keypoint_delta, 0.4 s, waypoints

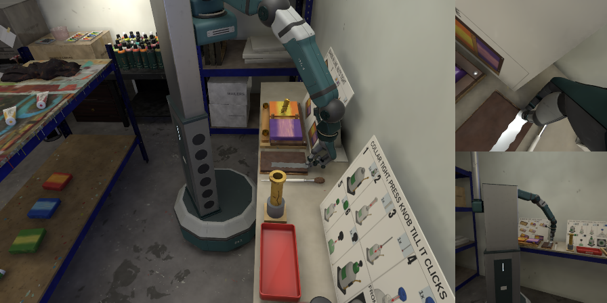R 260 703 761, -60 80 8, 79 60 -11, 0, tips 15 40 124, 16 54 126, 6 44 74. Base. Camera 735, -4 64 77, 100 6 0

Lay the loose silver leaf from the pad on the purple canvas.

R500496500499500501499500501t500502500i501497499m500499499 B500500500
